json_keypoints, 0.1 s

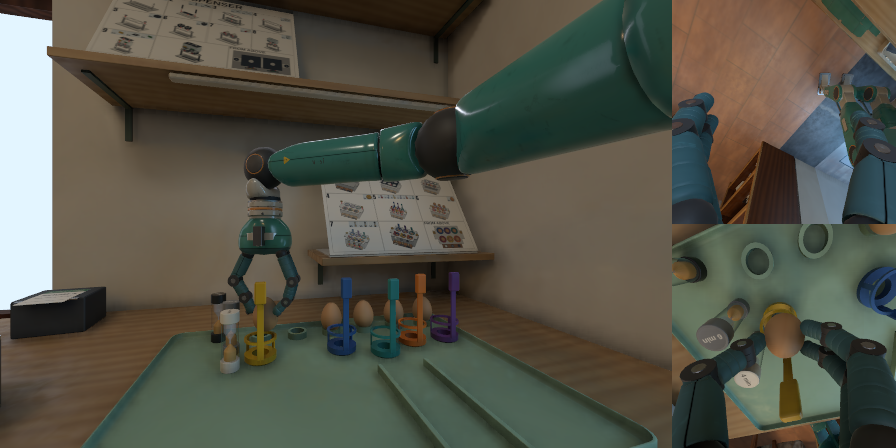R 585 -324 92, -4 2 -100, -74 -68 1, 31, tips 0 -25 145, 12 23 146, -12 23 147. L 246 471 242, 0 0 -100, 0 -100 0, 126, tips 0 75 145, 12 -74 147, -12 -74 147. Base. Head -46 0. Camera 167 -65 230, 70 -72 0, -72 -70 0
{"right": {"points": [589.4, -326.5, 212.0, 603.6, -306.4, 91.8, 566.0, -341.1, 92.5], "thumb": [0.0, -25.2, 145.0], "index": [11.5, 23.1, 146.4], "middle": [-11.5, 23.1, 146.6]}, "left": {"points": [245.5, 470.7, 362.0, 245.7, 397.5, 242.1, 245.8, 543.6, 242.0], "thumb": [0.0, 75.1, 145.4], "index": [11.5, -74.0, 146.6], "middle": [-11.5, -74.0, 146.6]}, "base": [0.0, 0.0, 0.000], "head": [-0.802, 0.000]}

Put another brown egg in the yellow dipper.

{"right": {"points": [589.8, -314.7, 212.0, 596.4, -298.1, 91.9, 572.0, -325.3, 92.4], "thumb": [0.0, -18.3, 143.1], "index": [11.5, 17.4, 145.1], "middle": [-11.5, 17.4, 145.3]}, "left": {"points": [245.2, 470.5, 362.3, 245.6, 397.3, 242.4, 245.6, 543.4, 242.3]}, "base": [0.1, 0.2, 0.000]}
